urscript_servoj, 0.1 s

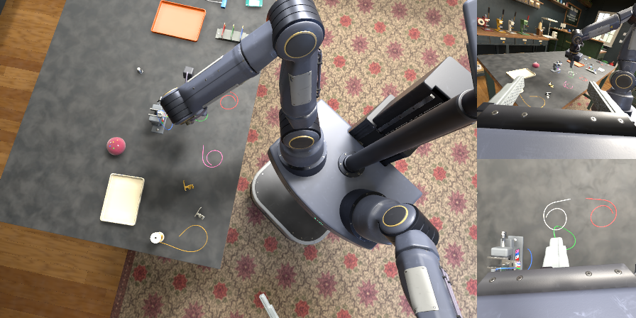R joints 41 -2 8 115 137 -65 125, 235 -480 82, -25 -28 -93, -68 73 -4, 0. L joints 5 41 9 75 58 89 74, 509 22 235, -24 -97 -7, -96 23 13, 110. Torso joints 446. Camera 374 -132 960, -14 -14 -98, -72 69 1
servoj([0.7237, -0.0294, 0.1359, 2.0146, 2.3911, -1.1412, 2.1844]) # right
rq_move(255) # right
servoj([0.0919, 0.7216, 0.1617, 1.3161, 1.0060, 1.5455, 1.2970]) # left
rq_move(0) # left
set_torso([0.446])

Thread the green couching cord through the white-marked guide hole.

servoj([0.6920, -0.0602, 0.1672, 2.0680, 2.2704, -1.1341, 2.1902]) # right
rq_move(253) # right
